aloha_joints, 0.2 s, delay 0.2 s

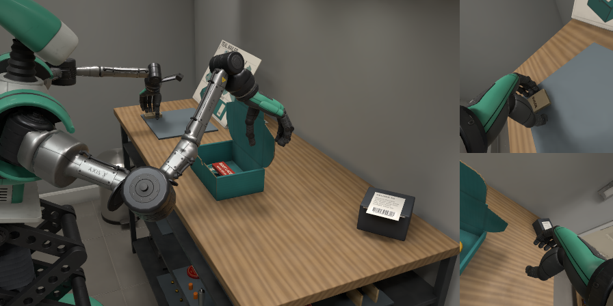R joints 77 46 -29 98 46 -102 33, 606 -300 1014, 0 0 -100, 98 -18 0, 52, tips 15 13 124, 21 80 125, 4 80 125, -13 81 122, -28 83 109. L joints 87 66 -79 76 48 -89 98, 562 559 803, 0 -1 -100, -5 -100 1, 58, tips 15 -10 124, 21 -84 126, 4 -82 125, -13 -83 122, -28 -80 109. Torso joints 162. Base. Camera 91 -1202 1452, 38 82 -42, 91 -42 1
[1.513, 1.158, -1.376, 1.319, 0.841, -1.554, 1.708, 0.60, 0.015, -0.010, 0.124, 0.021, -0.084, 0.126, 0.004, -0.082, 0.125, -0.013, -0.083, 0.122, -0.028, -0.080, 0.109, 1.337, 0.796, -0.501, 1.714, 0.810, -1.789, 0.582, 0.55, 0.015, 0.013, 0.124, 0.021, 0.080, 0.125, 0.004, 0.080, 0.125, -0.013, 0.081, 0.122, -0.028, 0.083, 0.109, 0.162, 0.000, 0.000, 0.000]

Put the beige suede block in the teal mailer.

[1.513, 1.159, -1.376, 1.318, 0.841, -1.553, 1.707, 0.47, 0.015, -0.016, 0.124, 0.021, -0.076, 0.126, 0.004, -0.074, 0.125, -0.013, -0.075, 0.122, -0.028, -0.073, 0.109, 1.337, 0.796, -0.501, 1.714, 0.810, -1.788, 0.582, 0.54, 0.014, 0.013, 0.124, 0.021, 0.080, 0.126, 0.004, 0.081, 0.125, -0.013, 0.081, 0.122, -0.028, 0.083, 0.109, 0.162, 0.000, 0.000, 0.000]
